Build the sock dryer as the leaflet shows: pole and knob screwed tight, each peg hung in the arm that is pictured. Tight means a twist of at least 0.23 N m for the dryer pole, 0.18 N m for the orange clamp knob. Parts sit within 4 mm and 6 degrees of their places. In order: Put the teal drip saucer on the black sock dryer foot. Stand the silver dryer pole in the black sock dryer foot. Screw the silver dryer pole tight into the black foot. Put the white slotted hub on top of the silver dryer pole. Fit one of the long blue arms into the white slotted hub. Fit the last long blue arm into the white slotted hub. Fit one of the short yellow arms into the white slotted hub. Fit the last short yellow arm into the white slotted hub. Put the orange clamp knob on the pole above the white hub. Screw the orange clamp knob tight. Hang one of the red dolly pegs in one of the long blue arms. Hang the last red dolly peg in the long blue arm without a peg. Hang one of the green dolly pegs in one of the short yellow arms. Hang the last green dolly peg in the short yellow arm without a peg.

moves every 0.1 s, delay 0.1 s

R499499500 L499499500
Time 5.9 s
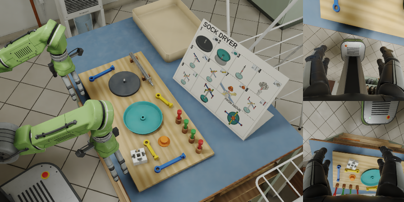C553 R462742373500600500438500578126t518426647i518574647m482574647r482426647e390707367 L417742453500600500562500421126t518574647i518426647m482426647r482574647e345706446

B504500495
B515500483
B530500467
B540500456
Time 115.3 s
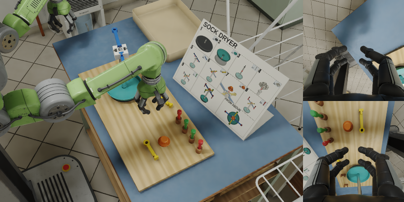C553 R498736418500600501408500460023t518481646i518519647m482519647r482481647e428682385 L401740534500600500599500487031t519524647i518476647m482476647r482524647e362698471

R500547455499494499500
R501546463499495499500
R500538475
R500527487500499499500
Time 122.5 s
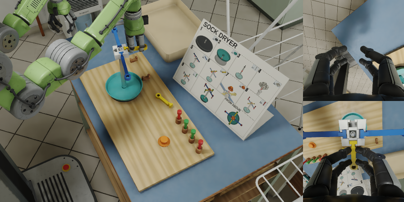C553 R483714475501600501476499597007t518489646i518512647m482512646r482489646e436671416 L401740534500600500599500487031t519524647i518476647m482476647r482524647e362698471

hold
R500500498
hold
hold
hold
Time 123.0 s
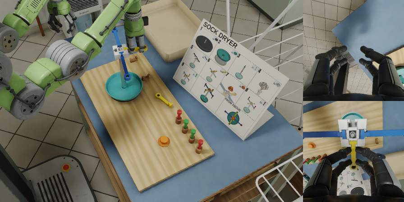C553 R483715475500600501476499597007t518489646i518512646m482512646r482488646e436672416 L401740534500600500599500487031t519524647i518476647m482476647r482524647e362698471

Rt500506498i500489496m500490496r500509496
Rt500502499i500496499m500497499r500503499
Rt500499500i500501500m500501500r500499500
R499497498t500499500i500501500r500499500
R499487498t500498500i500502500m500502500r500498500
R501477498500498500500t500498500i500502500m500502500r500498500
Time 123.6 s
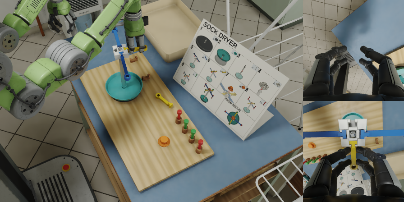C553 R483714475500600501476500597011t518487647i518514647m482513647r482487647e436672416 L401740534500600500599500487031t519524647i518476647m482476647r482524647e362698471

R507476493500492500500t500495500i500506500m500505500r500495500
R515483486500483500500t500495500m500505500r500495500
R528498476500469500500
R539512467500456500500
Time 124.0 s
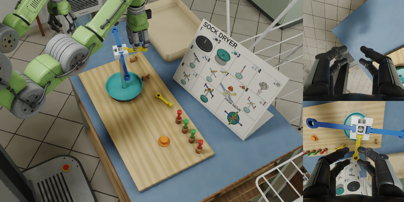C553 R487707472500600501459499591021t518482647i518519647m482518647r482482647e437666415 L401740534500600500599500487031t519524647i518476647m482476647r482524647e362698471

R541529464500448500500
R538541466500444500500
R530553473500442499500e512512489
R522560481500442499500
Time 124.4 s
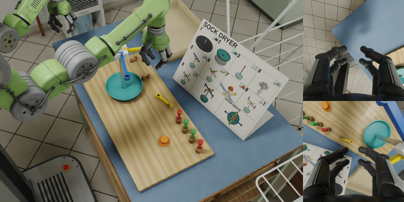C553 R505723457499600500404499528023t518481647i518520647m482519647r482481647e445668408 L401740534500600500599500487031t519524647i518476647m482476647r482524647e362698471

R515565489500442499500
R512565495501443499500
R509562499501450499500e510519505 Le501499501
R506555501501460498500
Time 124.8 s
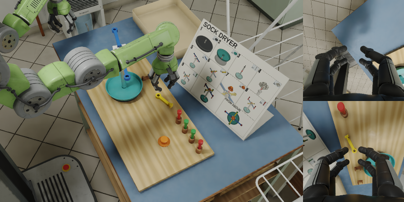C553 R510747454498600499409498459023t518481647i518520647m482519647r482481647e449672408 L401740534500600500599500487031t519524647i518476647m482476647r482524647e362698471

R503542501501474498500
R501528501501487499500
R499514500501495499500
R499505500
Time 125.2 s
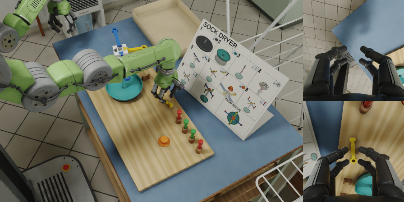C553 R512763455499600499427499431023t518481647i518520647m482519647r482481647e453677411 L401740534500600500599500487031t519524647i518476647m482476647r482524647e361698471

hold
hold
hold
R499499499
R499503499
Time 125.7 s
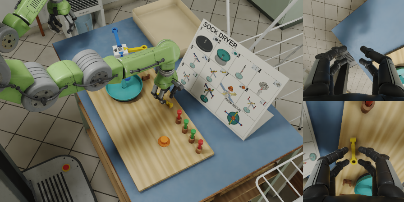C553 R512763455500600500428499431023t518481647i518520647m482519647r482481647e453677411 L401740534500600500599500487031t519524647i518476647m482476647r482524647e361698471

R498509500
R498514500500501499500
R498515499
R499511499
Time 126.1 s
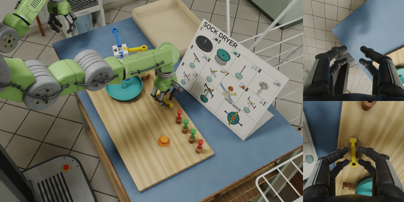C553 R512768455500600499427500432023t518481647i518520647m482519647r482481647e454678412 L401740534500600500599500487031t519524647i518476647m482476647r482524647e361698471

R499504499501500500500
hold
hold
hold
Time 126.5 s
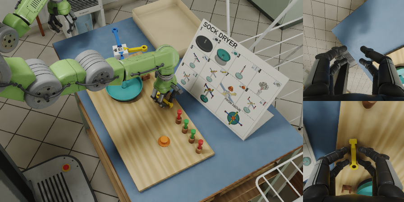C553 R512770455500600500427500432023t518481647i518520647m482519647r482481647e454679412 L401740534500600500599500487031t519524647i518476647m482476647r482524647e361698471

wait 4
Rt500505500i500494500m500495500r500505500
hold
Rt500505500i500494500m500495500r500505500
Rt500505500i500494500m500495500r500505500
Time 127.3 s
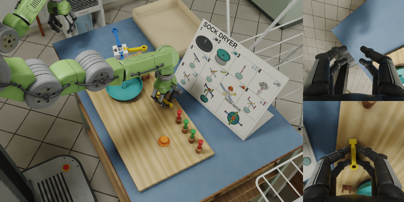C553 R512770455500600500427500432014t518485647i518515647m482515647r482485647e454679412 L401740534500600500599500487031t519524647i518476647m482476647r482524647e361698471

Rt500505500i500494500m500495500r500505500
Rt500501500i500497500m500495500r500505500
Rt500502499i500495498m500496499r500503499
Rt500506497i500490495m500491496r500508496
Rt500510496i500486494m500487494r500513494
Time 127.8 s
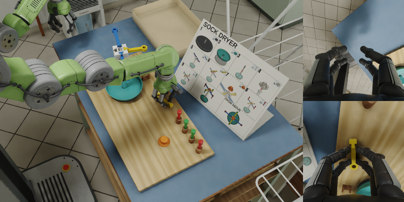C553 R512770455500600500427500432009t518487647i518512648m482512648r482487647e454679412 L401740534500600500599500487031t519524647i518476647m482476647r482524647e361698471

Rt500510496i500486494m500487494r500514494
Rt500510496
hold
R499492499
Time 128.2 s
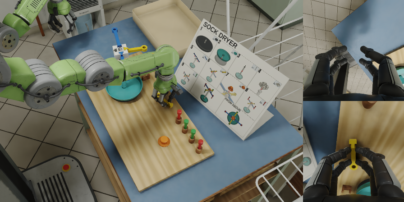C553 R512770455500600500427500432007t518488647i518511647m482511647r482488647e454679412 L401740534500600500599500487031t519524647i518476647m482476647r482524647e361698471

R499479499e494503496
R495465497500499500500e488507491
R487454493500498500500e482504488 Le501504502
R485446493500496501500
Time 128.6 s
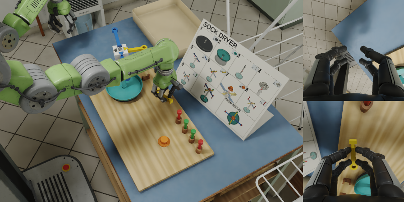C553 R510757454501600500428501431007t518488647i518511647m482511647r482488647e448681408 L401740534500600500599500487031t519524647i518476647m482476647r482524647e362698471

R487441497500493501500
R494438503499491502500
R501437508499489502500
R502437512499487502500
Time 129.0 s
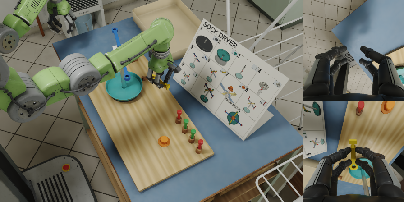C553 R507735454500600501435500424007t518488647i518511647m482511647r482488647e445676406 L401740534500600500599500487031t519524647i518476647m482476647r482524647e362699471

R496438515500483501500
R482445516500479501500
R465454515500475501500
R451465512500474501500
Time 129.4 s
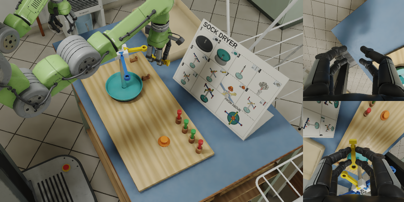C553 R503712461499600501456500410007t518488647i518511647m482511647r482488647e446663410 L401740534500600500599500487031t519524647i518476647m482476647r482524647e362699471

R442475510500473501500
R437485509500473501500e467501495
R436492507499474501500e468508494
R438499506499476501500e470511493
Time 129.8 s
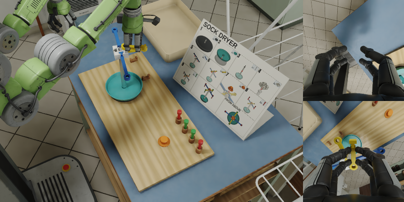C553 R476703466499600501497501400007t518488647i518511647m482511647r482488647e429661408 L401740534500600500599500487031t519524647i518476647m482476647r482524647e362699471

R443504505500478502500e473514493 Le501500501
R454509503500482502500
R469511501500488501500
R483510500500494501500
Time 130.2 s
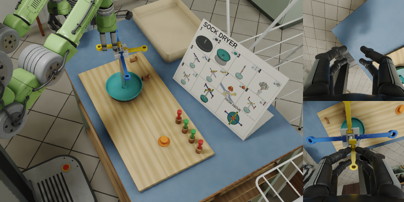C553 R458705468499600501521501402007t518488647i518511647m482511647r482488647e421665405 L401740534500600500599500487031t519524647i518476647m482476647r482524647e362699471

R493506499
R498503499499499501500
hold
hold
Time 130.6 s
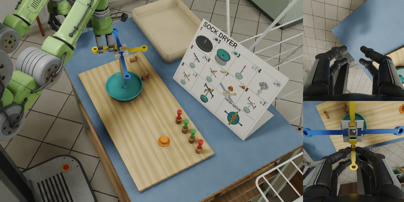C553 R455707468497600500525500403007t518488647i518511647m482511647r482488647e419667404 L401740534500600500599500487031t519524647i518476647m482476647r482524647e362699471

hold
hold
R499501498501501498500
R499503499501501497500
R499505499
